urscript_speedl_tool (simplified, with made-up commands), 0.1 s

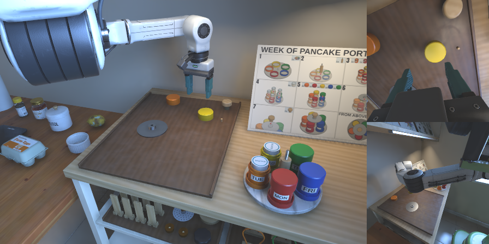R 37 414 850, 0 100 0, 88 0 -48, 66. Base. Camera 531, -3 54 84, 100 5 0

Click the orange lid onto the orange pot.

speedl(in_tool([0.093, -0.219, 0.041, 0.03, 0.01, -0.26]), a=5)
rq_move(77)
set_base([0.000, 0.000, 0.00])
